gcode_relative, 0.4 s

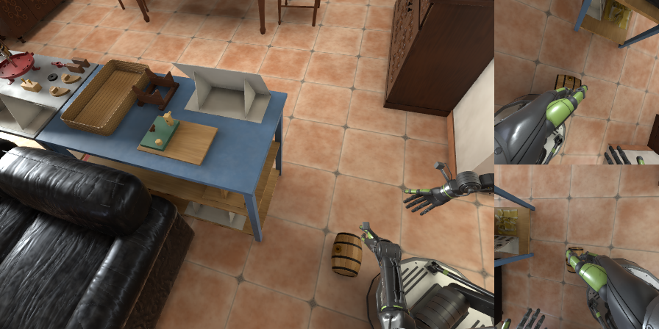R 390 -86 665, 13 88 -45, 25 -47 -85, 23, tips 69 87 87, 31 121 115, 5 130 121, -20 122 115, -44 103 100. L 397 87 667, 13 -88 -45, -25 -47 85, 24, tips 69 -87 87, 31 -122 114, 6 -130 121, -20 -122 116, -44 -103 100. Base. Camera 368 638 1791, 47 -24 -85, -59 -80 -10

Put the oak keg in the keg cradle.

T1 G91 G1 X-0.5 Y-0.2 Z0.2 A0.0 B0.0 C0.0 S23.0
T2 G91 G1 X-0.5 Y-0.2 Z0.3 A0.0 B0.0 C0.0 S23.2
M100 (base) 10.5 -82.1 12.7
